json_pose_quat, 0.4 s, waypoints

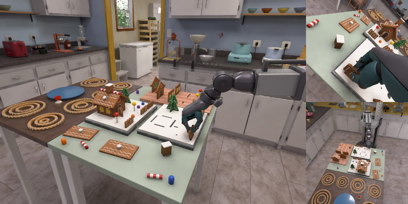R 604 364 50, -12 -3 -99, 86 50 -12, 3, tips 15 40 121, 23 60 122, 7 56 123, -8 29 65, -17 31 56. Base. Camera 272 908 452, 66 -63 -41, -69 -73 1
{"arm": {"position": [0.604, 0.364, 0.050], "rotation": [0.046, -0.499, -0.864, 0.043], "gripper": 0.003, "thumb": [0.015, 0.040, 0.121], "index": [0.023, 0.060, 0.122], "middle": [0.007, 0.056, 0.123], "ring": [-0.008, 0.029, 0.065], "little": [-0.017, 0.031, 0.056]}, "base": [0.000, 0.000, 0.000]}

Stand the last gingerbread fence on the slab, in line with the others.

{"arm": {"position": [0.607, 0.365, 0.046], "rotation": [0.049, -0.498, -0.865, 0.043], "gripper": 0.000, "thumb": [0.014, 0.048, 0.118], "index": [0.022, 0.057, 0.121], "middle": [0.006, 0.049, 0.119], "ring": [-0.008, 0.029, 0.063], "little": [-0.016, 0.031, 0.057]}}
